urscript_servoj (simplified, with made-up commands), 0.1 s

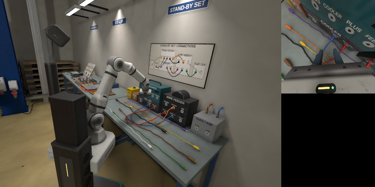R joints 31 20 103 26 35 -56, 599 -255 153, 47 2 -88, 10 -99 3, 35. Torso joints 439. Base. Camera -637 -457 616, 93 19 -31, 23 -97 7
servoj([0.5386, 0.3558, 1.7960, 0.4605, 0.6189, -0.9729])
rq_move(175)
set_torso([0.439])
set_base([0.000, 0.000, 0.0000])

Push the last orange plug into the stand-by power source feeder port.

servoj([0.4612, 0.4011, 1.7641, 0.4987, 0.6425, -1.0669])
set_base([0.000, 0.000, 0.0003])
